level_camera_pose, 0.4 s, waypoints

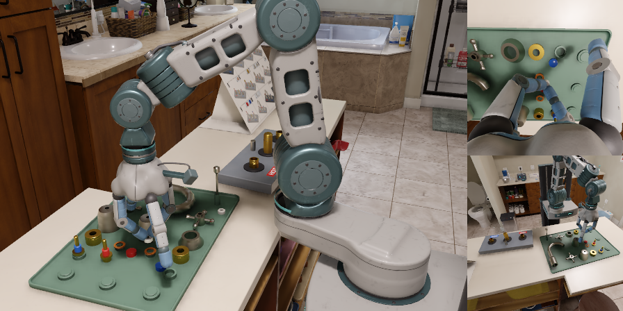R -170 516 746, 0 100 0, -88 0 -47, 0, tips 0 -9 155, 105 0 152, 0 9 155, -105 0 152. Base. Camera 589, 0 43 90, 100 1 0
R458629436500600500412500453000t500500500i500500500m500500500r500500500 B500500500

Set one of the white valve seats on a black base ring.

R471620457501600500410501456000t500506497i497500501m500490494r507500503
